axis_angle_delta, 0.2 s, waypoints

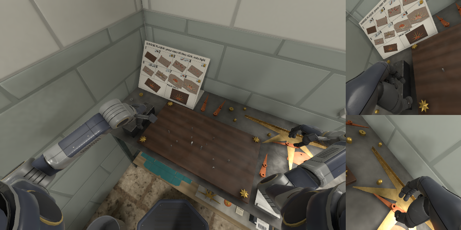R 424 -587 62, 2 2 -100, 99 -14 2, 30, tips 15 24 124, 24 69 126, 6 69 125, -10 40 66, -22 40 59. L 472 137 143, 0 1 -100, -99 16 0, 21, tips 15 -22 124, 15 -72 125, 7 -43 74, -10 -40 66, -21 -39 60. Base. Head 0 53. Camera 108 -1 680, 60 0 -80, 0 -100 0

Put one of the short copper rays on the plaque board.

right position: 0.1 0.1 -1.8; gripper: 3.0; thumb: 0.0 0.0 0.0; index: 0.0 0.1 0.0; middle: 0.0 0.0 0.0; ring: 0.0 0.0 0.0; little: 0.0 0.0 0.0
left position: -0.1 0.0 0.0; rotation: 0.02 -0.18 -0.98 0.9; gripper: 2.1; thumb: 0.0 -0.1 0.0; index: 0.0 0.1 0.0; middle: 0.0 0.0 0.0; ring: 0.0 0.0 0.0; little: -0.1 -0.1 -0.1
base: 0.0 0.0 0.0
